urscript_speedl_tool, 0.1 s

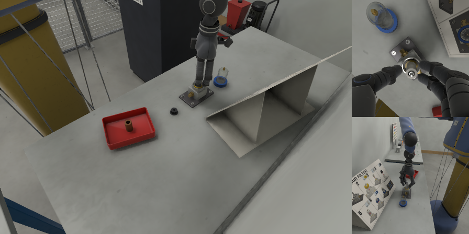R 112 492 590, 0 100 0, 2 0 -100, 32, tips 0 -28 177, 15 27 179, -15 27 178. Camera 590, 3 78 62, 100 -4 0

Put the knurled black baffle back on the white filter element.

speedl(in_tool([-0.002, 0.003, -0.103, 0.00, 0.00, 0.00]), a=5)
rq_move(189)
set_thumb([0.000, -0.019, 0.000])
set_index([0.000, 0.019, 0.000])
set_middle([0.000, 0.021, 0.000])
